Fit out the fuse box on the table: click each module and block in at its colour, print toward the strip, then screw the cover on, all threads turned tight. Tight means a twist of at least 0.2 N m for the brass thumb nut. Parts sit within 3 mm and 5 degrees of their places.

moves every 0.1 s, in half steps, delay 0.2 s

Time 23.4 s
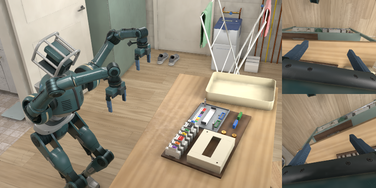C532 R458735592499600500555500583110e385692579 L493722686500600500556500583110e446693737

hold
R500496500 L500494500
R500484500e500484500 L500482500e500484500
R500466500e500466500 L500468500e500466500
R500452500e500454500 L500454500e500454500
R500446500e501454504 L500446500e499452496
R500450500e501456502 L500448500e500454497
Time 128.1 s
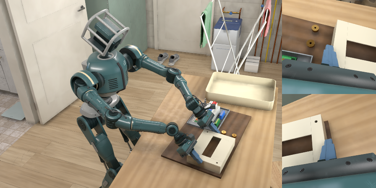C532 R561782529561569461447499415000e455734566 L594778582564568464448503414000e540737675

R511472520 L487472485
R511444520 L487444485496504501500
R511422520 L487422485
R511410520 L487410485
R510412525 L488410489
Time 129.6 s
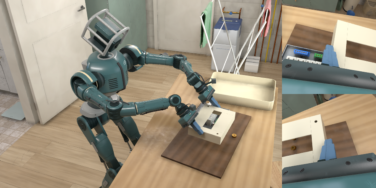C532 R566758559560569460446498416000e459722568 L599755612564568464449503414000e553728706

R522496640e546488553 L503496601e497500562
R520496638 L503496601e481494603
R521496633 L501496595496506501500
R520498626 L501496587
R516508601 L498508561
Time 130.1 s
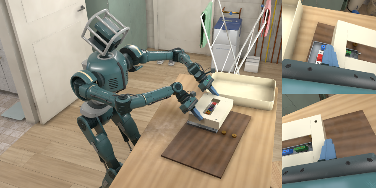C532 R570758589560569460446498416000e469721579 L603755642564568465449503414000e551728735

R513526575 L494526536
R509546549 L490544510
R505556532 L489556493
R505550522 L487550485
R505536519 L486536483
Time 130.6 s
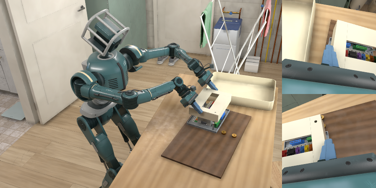C532 R573764607560569460446498416000e476723590 L606760660564568464449503414000e545728751

R505516522 L488516482
R504504520 L488504482
hold
hold
R501500520500496500500 L483504483
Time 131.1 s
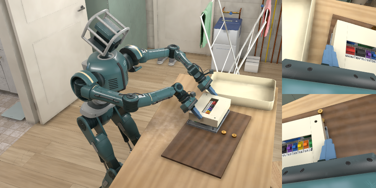C532 R573772607561569461447498415000e476728590 L606769661564568464449503414000e545731751

R497504521498496501500 L482510484494504502500
R498510523 L482516484491504502500
R501512520502496499500 L483516483
R504514520 L485516481
R505512519 L488512482496506501500
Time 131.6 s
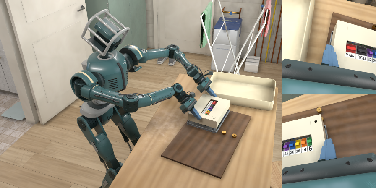C532 R572774608560569459447496416000e476728590 L605772661564568463449501414000e545731752

R504512520 L488512482
R504512520 L486512483
R504512520 L486514483
R505512519 L488512482
R507510521 L489512483
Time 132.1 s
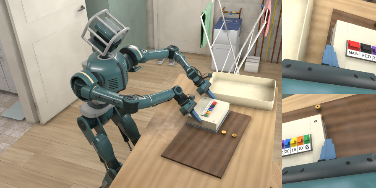C532 R572778608559569459447496416000e476730591 L604776661563568463449501414000e544733752

R505510522 L489510483
hold
hold
hold
R500502513 L491502489
R495502507 L496502495
